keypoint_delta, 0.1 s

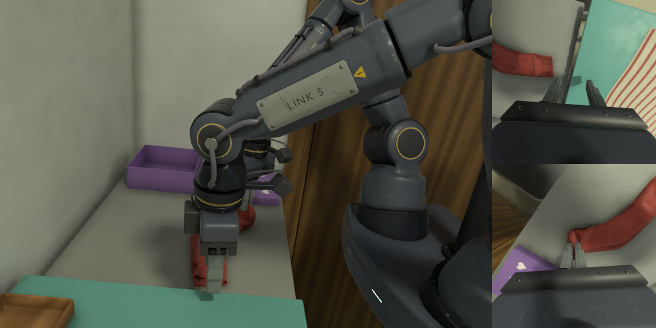R 36 398 758, -4 100 -4, -68 -6 -73, 4. L -15 361 469, 0 100 7, 13 7 -99, 48. Base. Camera 445, 4 37 93, 100 -10 0

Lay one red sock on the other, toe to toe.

R473490469517497521525502526 L500500500 B500500500
